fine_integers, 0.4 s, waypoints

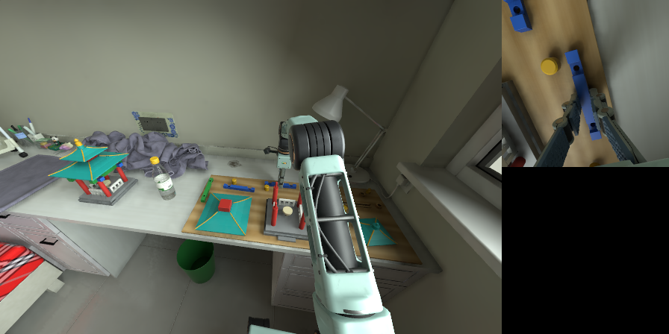R 643 97 31, -1 0 -100, 100 0 -1, 17. Base. Camera 6 148 589, 79 12 -59, 15 -99 0
64347,9696,3080,-22202,-22135,93,1717,0,0,0

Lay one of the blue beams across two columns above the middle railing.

60496,8762,18410,-22208,-22140,87,0,-7,18,0
